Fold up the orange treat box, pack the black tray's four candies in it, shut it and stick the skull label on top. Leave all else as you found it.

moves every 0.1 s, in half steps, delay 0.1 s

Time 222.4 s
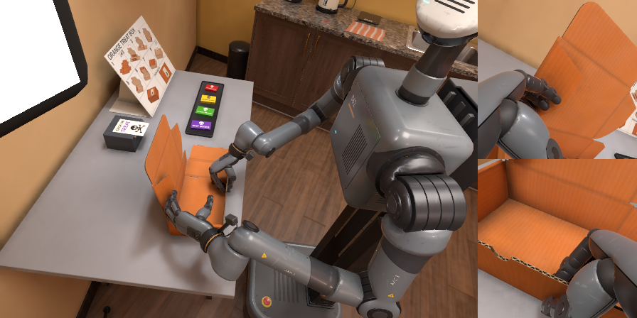C546 R511698399517590461402517498000t517525622i523541622m506541620r488540615e602656470 L490666366498527596600500502075t517497624i528408625m506403625r483402621e604662304

R508514499t500499500i500505501m500503500 L555500482t500489500i499513500m500512500r501512500
R508506499t500498500i500504500m500503501r500506502e501496506 L558500471t500486500i499512500m500512500r501512500
R508492499500500500500t500494500i502517501m500516502r498523505 L551500456t500491500i499512500m500512500r501512500
R507474498502502504500t499488501i503533501m500521503r497529505 L546500444i500505500m500512500r501512500
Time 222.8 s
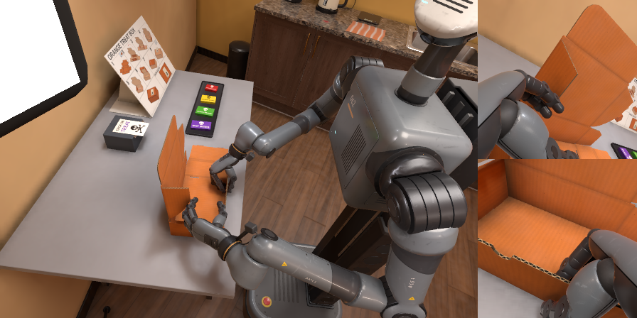C546 R512697399517591461402518498007t517522622i523546622m506547621r487547617e602655471 L502666359498527596600500502047t517484624i526423625m506417625r484417621e616658300

R507442498505504509500t500486501i503535500m500525503r497534503 L537500435t500498500i500505500m500511500r501511500
R508418499510504513500t500484501i502526501m500523503r498522501 L530500432500502500500t500498500m500505500r500505500
R507418513511504511500t500488500i501515501m500522501r498517500 L523502444493504499500t500497500m500503500r500504500
R507432531508502506500t500494500m500515501r499508501 L518504463486504499500t500497500
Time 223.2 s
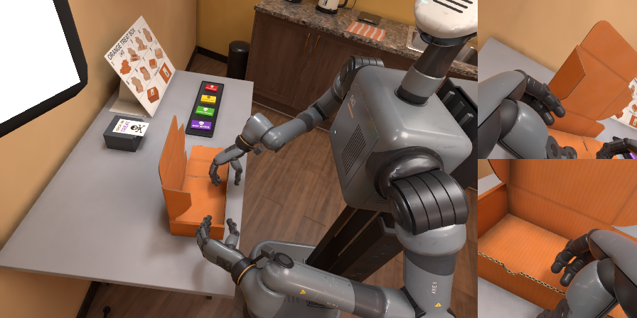C546 R514682400508594467400510502057t517505624i527581624m506577624r484581620e603654472 L509666345499529596600500501038t517481624i526427625m506427625r485426621e624653294

R505454559506500499500t500499500i500503501 L510506490473506499500i500502500m500502500e503488480
R504476584502500494500t500503500 L505508514463508499500t500491498i499506499m500504499e487494477
R503492594497498490500t500504500 L501508528457510497500t500498500i500501500m500501500e478498476
R503500594493496492500t500504500 L500508533453510499500i500499500m500499500e469504481
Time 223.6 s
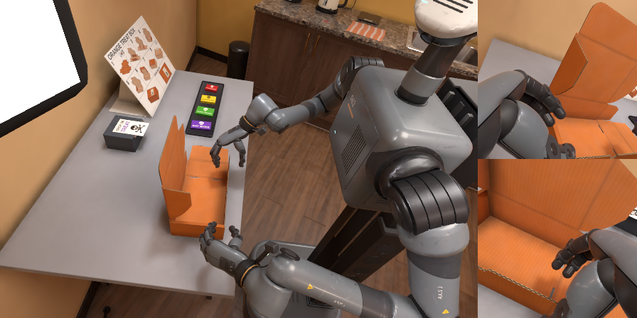C546 R515675416511594468401513502063t517506623i527585625m506585625r484585621e607648480 L510668346505552585600498496028t517475623i526431624m506430624r485428621e622651289

R505506582484496501500 L502510534453508499500t500503501
R507512566474494508500 L503510535453508499500i500498500
R510520553465494516500 L506510545453506499500
R511524544458494521500 L510514556454502500500
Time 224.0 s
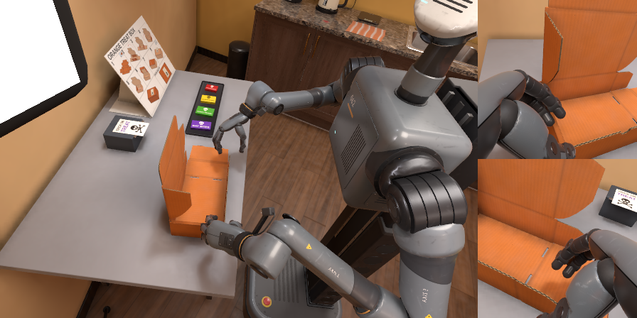C546 R516677431508587451400507495060t517508623i527585625m506585625r484585621e622640485 L512672354510579560599495490033t517478624i526428624m506428624r485428621e612654288

R511526541458494521500 L514516567455498503500
R508524539461496521500 L518516572459496504500
R505518529469498514500 L515512559469496504500
R504510518480498510500 L511508539480498503500
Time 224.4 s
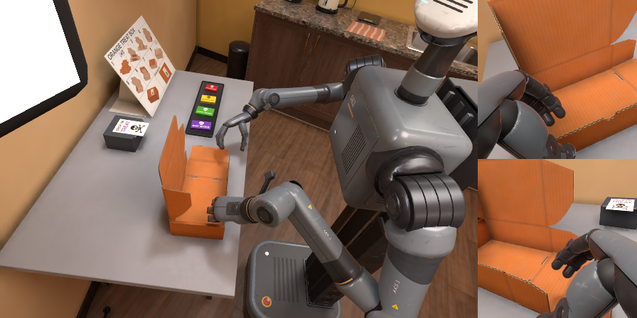C546 R518681439498570429401490493060t517508623i527585625m506585625r484585621e631637484 L515675367507594534600495494033t517478624i526428624m506428624r485428621e603660295

R504504505491498505500 L505504516490500500500
R501502498
hold
hold
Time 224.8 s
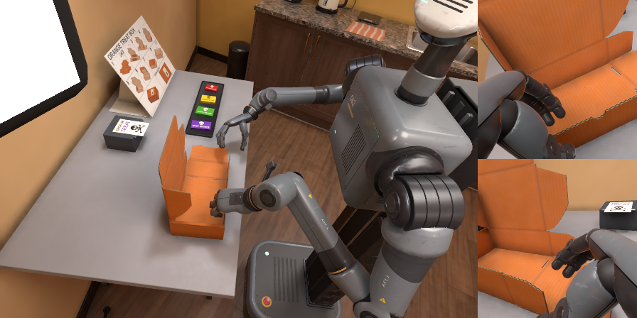C546 R518682439497567426401487493060t517508623i527585625m506585625r484585621e631638483 L516676369507595530600495494033t517478624i526428624m506428624r485428621e601661297

hold
hold
L503500500
hold
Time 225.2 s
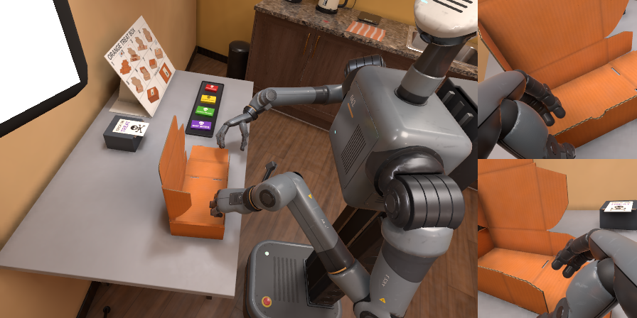C546 R518682439497567426401488493060t517508623i527585625m506585625r484585621e631638483 L516676369507595530600495494033t517478624i526428624m506428624r485428621e601660297

L503500500
hold
hold
B501500500
B506500500
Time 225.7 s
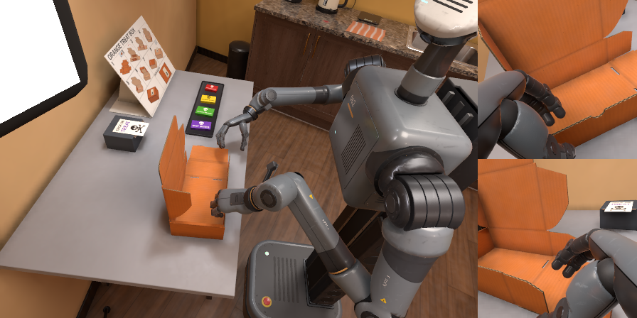C546 R518682439497567426401488493060t517508623i527585625m506585625r484585621e631638483 L516676369507595530600495494033t517478624i526428624m506428624r485428621e601660297

B513500500
B513500500
hold
hold
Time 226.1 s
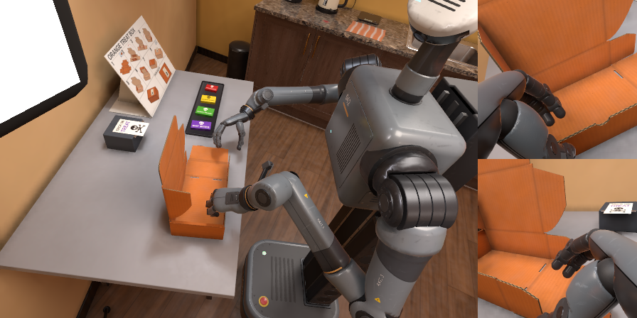C546 R513682439497567426401488493060t517508623i527585625m506585625r484585621e626638483 L511676370507595530600494494033t517478624i526428624m506428624r485428621e597660297

L508496499
hold
hold
hold
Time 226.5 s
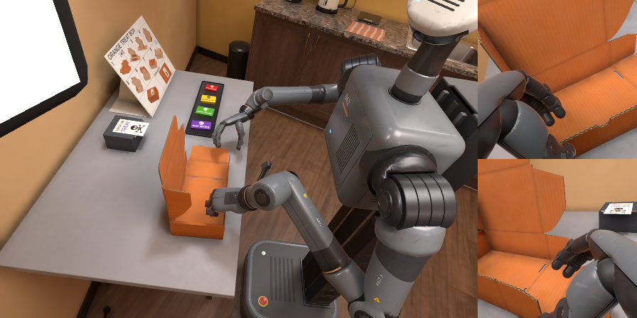C546 R514682439497567426401487493060t517508623i527585625m506585625r484585621e627638483 L513676370507595530600495494033t517478624i526428624m506428624r485428621e597660297

hold
hold
L505512504
L505528506
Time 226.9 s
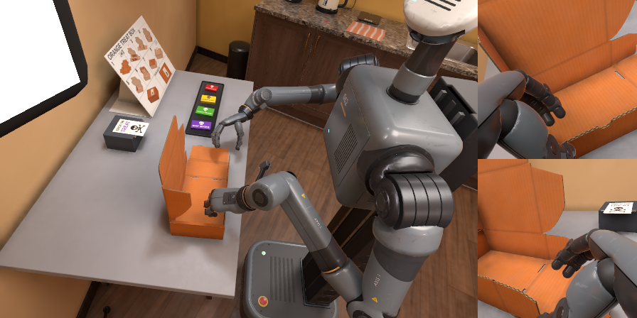C546 R514682439497567426401488493060t517508623i527585625m506585625r484585621e627638483 L512676370507595530600495494033t517478624i526428624m506428624r485428621e597660297

L502546507502500501500
L502556504
L502548501
L502534501
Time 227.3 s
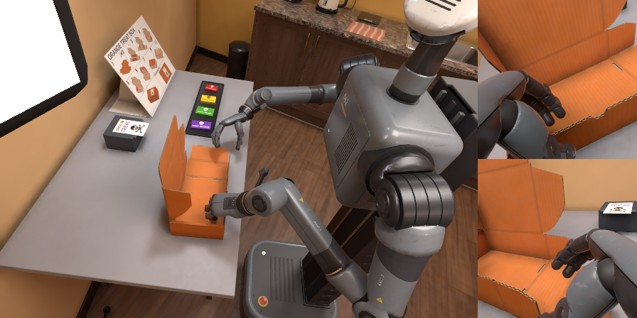C546 R514682439497567426401488493060t517508623i527585625m506585625r484585621e627638483 L513687371506595530600495494033t517478624i526428624m506428624r485428621e602660297

L500518500
hold
hold
hold
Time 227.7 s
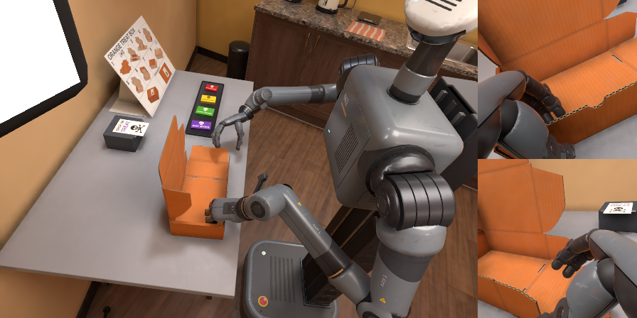C546 R514682439497567426401488493060t517508623i527585625m506585625r484585621e627638483 L513690371506595531600495494033t517478624i526428624m506428624r485428621e602659297

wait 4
L501504498t500495500i500504500m500505500r500505500
L501510498
L500518500t500495500i500504500m500505500r500505500
L500522500t500496500i500504500m500505500r500505500
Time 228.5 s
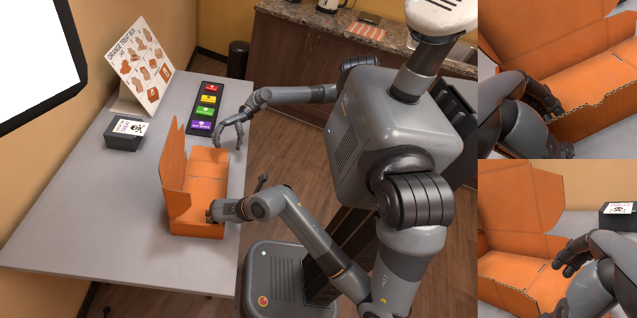C546 R514682439497567426401488493060t517508623i527585625m506585625r484585621e627638483 L513691371506595531600495494026t517474624i526431624m506432625r486432621e603659296

L500516500t500496500i500504500m500505500r500505500
L500510500t500496500i500504500m500505500r500505500
L500506500t500496500i500504500m500505500r500505500
Lt500496500i500504500m500505500r500505500
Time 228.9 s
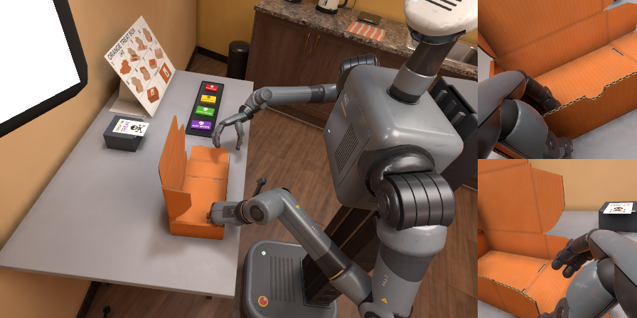C546 R514682439497567426401488493060t517508623i527585625m506585625r484585621e627638483 L513694371506595530600496494016t517470624i525436625m506438625r486437621e603659297

Lt500495500i500504500m500505500r500505500
Lt499495500i500505500m500505500r500505500
Lt499495500i500505500m500505500r500505500
Lt499500500i500505500m500505500r500505500
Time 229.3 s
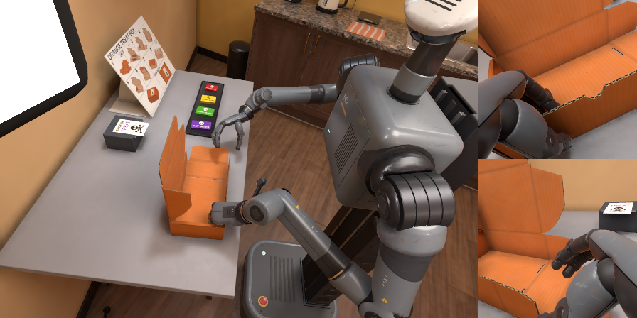C546 R514682439497567426401488493060t517508623i527585625m506585625r484585621e627638483 L513695371506595530600495494006t517465624i525441625m506444625r487443621e603659297

Lt500501500i500505500m500505500r500505500
Li500505500m500501500
Lt501493498i500503499m500502499r500504500
Lt503478492i499509496m500505497r500503499
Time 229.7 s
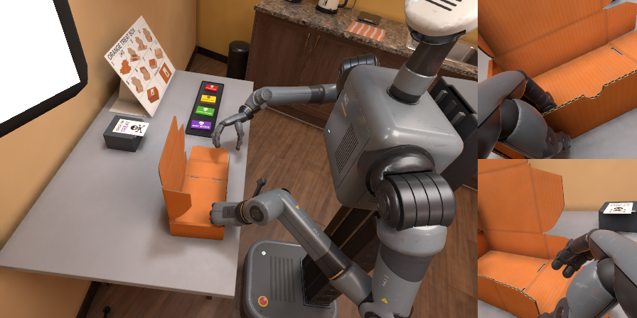C546 R514682439497567426401488493060t517508623i527585625m506585625r484585621e627638483 L513695371506595531600495494002t516466624i524446625m506447625r487448621e603659296

Lt505466485i499515492m500509495r500506497
L500502500t505464482i499517491m500511494r501508496
L500508500i499517491r501507497
L500512500i499518491m500511494
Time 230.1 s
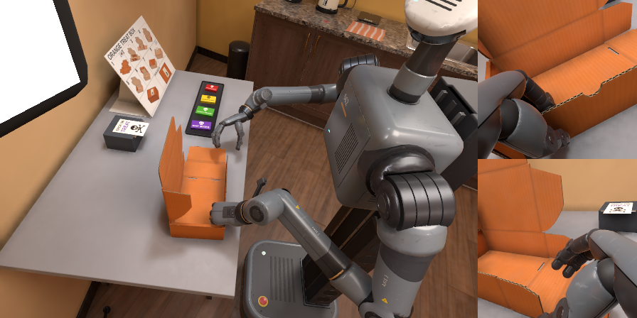C546 R514682439497567426401488493060t517508623i527585625m506585625r484585621e627638483 L513695371506595531600496494000t517461623i524448624m506448624r487449621e603659296

L501516498
L500518500
hold
L500518500
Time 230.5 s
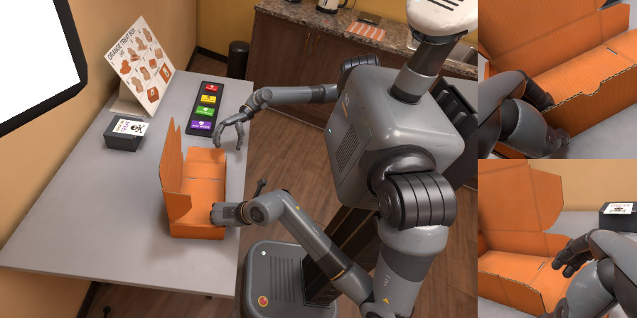C546 R514682439497567426401487493060t517508623i527585625m506585625r484585621e627638483 L513695371505595531600497494000t517461623i524448623m506448624r487449621e603659296

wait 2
R489514501500498500500 L500520500
R482526501500496500500 L500522500
R479536488500494500500 L500524500
R476540472500494500500 L500526500
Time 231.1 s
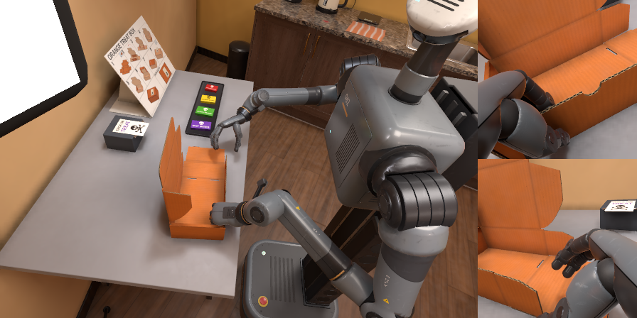C546 R512687438499567426401487490060t517508623i527585625m506585625r484585621e622641483 L513695371505595531600497494000t517461623i524448623m506449624r487450621e604659296

R477534452 L500528500
R476524443 L501530498
R460512457
R442506473
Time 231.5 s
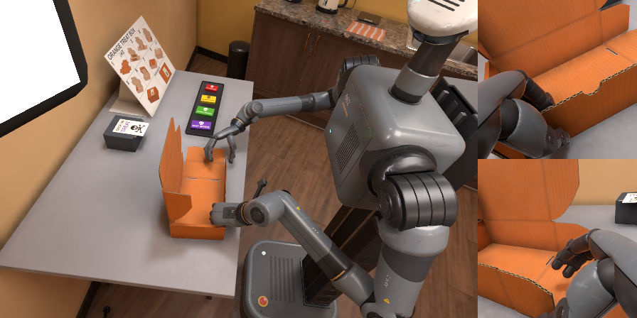C546 R506692428500567426402487488060t517508623i527585625m506585625r484585621e615646480 L513695371504595531600497494000t517461623i524448623m506449624r487450621e604659296

R432502477 L500530500
R434502471
R446502458t500502500
R459500448
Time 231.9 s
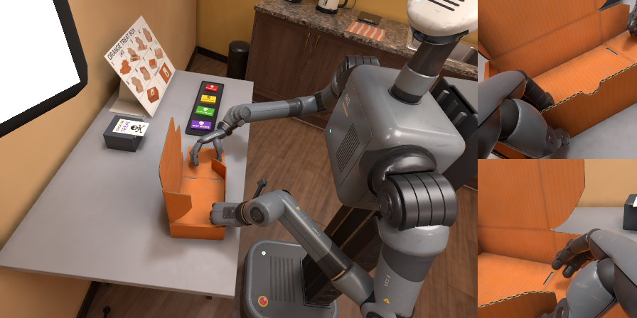C546 R493692421500567426402487488062t517506623i527585625m506585625r484585621e603650478 L513695371505595531600497494000t517461623i524448623m506449624r487450621e604659296

R476498439t500503500
R491498437
R501498453497504498500t501503500
R503496480496506495500
